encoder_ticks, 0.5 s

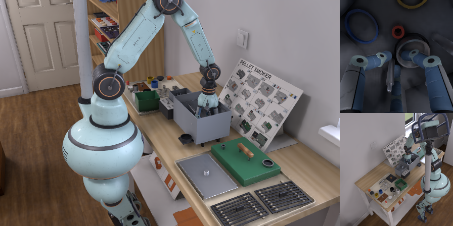R joints 10 29 121 2 25 -127, 408 -71 56, 0 0 -100, -43 90 0, 23, tips 0 -18 146, 16 9 146, -19 10 147. Torso joints 321. Base. Camera -236 -1088 786, 36 79 -50, 91 -41 -1
2160,2378,3429,2069,2338,607,23,0,-18,146,16,9,146,-19,10,147,321,0,0,2048

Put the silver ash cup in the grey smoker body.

2162,2295,3422,2064,2428,609,22,0,-19,146,16,9,147,-17,10,146,321,0,0,2048
